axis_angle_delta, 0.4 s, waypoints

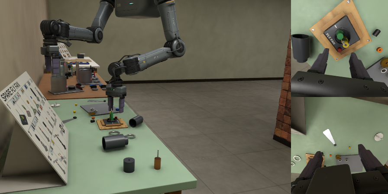R 541 22 260, 0 0 -100, 0 -100 0, 94. L 297 239 70, 0 0 -100, 42 -91 0, 54. Base. Camera 960 1319 438, -60 -76 -23, -79 61 3

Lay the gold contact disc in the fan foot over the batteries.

right position: 0.0 0.0 0.0
left position: 1.1 -3.8 3.8; rotation: -0.01 -0.03 -1.00 3.8
base: 0.0 0.0 0.0
